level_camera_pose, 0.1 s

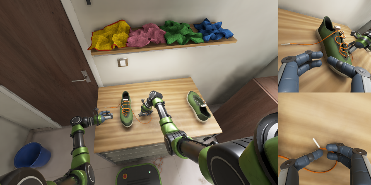R 57 907 441, 0 100 0, 89 0 46, 7, tips 0 -12 129, 12 12 131, -12 12 131. L -215 814 407, 58 50 65, 81 -42 -41, 10, tips 0 14 130, 12 -13 130, -12 -13 131. Base. Camera 1787, 0 80 60, 100 0 0
R514727360500600500589500546007t500500500i500500500m500500500 L446703352558550565581458459010t500500500i500500500m500500500 B500500500

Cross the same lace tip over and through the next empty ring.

R514727360500600500589500546000t500504500i500496500m500496500 L446703352558550565581458459011
